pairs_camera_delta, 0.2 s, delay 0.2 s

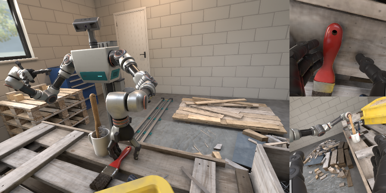R -653 -124 871, 90 14 -42, -42 58 -70, 126, tips 0 -75 145, 23 74 147, 0 74 147, -23 74 147. L -78 241 592, 8 94 33, 95 3 -30, 62, tips 0 43 145, 23 -42 147, 0 -36 146, -23 -38 147. Camera 434, -8 -94 -33

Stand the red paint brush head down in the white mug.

R: position x=+0 y=+0 z=-1 | L: position x=+1 y=+3 z=+1 rotation rx=-0.1 ry=+0.2 rz=-0.4 grip=-14 thumb thumb_x=+0 thumb_y=-8 thumb_z=+0 index index_x=+0 index_y=+6 index_z=+0 middle middle_x=+0 middle_y=+7 middle_z=+0 ring ring_x=+0 ring_y=+7 ring_z=+0
